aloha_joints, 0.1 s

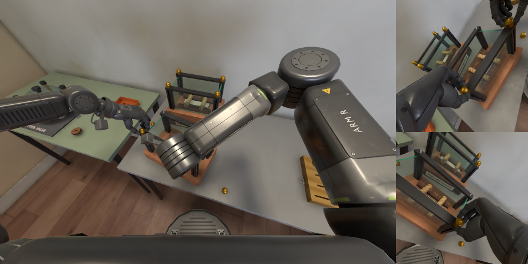R joints 99 3 -104 125 69 -105 147, 305 13 215, 0 0 -100, 91 -42 0, 16, tips 14 30 124, 23 63 126, 4 59 125, -13 55 121, -28 58 110. L joints 109 66 -121 112 103 -39 -18, 428 235 214, 1 0 -100, -57 82 -1, 16, tips 19 -32 124, 21 -64 126, 4 -61 125, -12 -56 122, -28 -59 110. Torso joints 370. Base. Head 0 51. Camera 69 3 655, 62 0 -79, 0 -100 0
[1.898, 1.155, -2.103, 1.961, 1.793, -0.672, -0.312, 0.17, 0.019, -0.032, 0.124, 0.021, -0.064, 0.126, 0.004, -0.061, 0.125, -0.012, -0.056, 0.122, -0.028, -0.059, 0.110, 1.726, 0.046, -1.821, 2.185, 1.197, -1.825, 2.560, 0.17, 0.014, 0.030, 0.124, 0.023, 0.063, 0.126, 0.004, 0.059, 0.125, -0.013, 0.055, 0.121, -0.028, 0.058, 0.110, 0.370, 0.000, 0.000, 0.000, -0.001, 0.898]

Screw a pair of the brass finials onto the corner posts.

[1.915, 1.154, -2.119, 1.976, 1.753, -0.662, -0.241, 0.01, 0.014, -0.052, 0.116, 0.020, -0.047, 0.120, 0.005, -0.057, 0.123, -0.013, -0.056, 0.122, -0.028, -0.059, 0.110, 1.729, 0.067, -1.824, 2.209, 1.165, -1.805, 2.507, 0.01, 0.020, 0.051, 0.117, 0.021, 0.049, 0.121, 0.005, 0.055, 0.123, -0.013, 0.055, 0.121, -0.028, 0.058, 0.110, 0.369, 0.000, 0.000, 0.000, 0.000, 0.897]
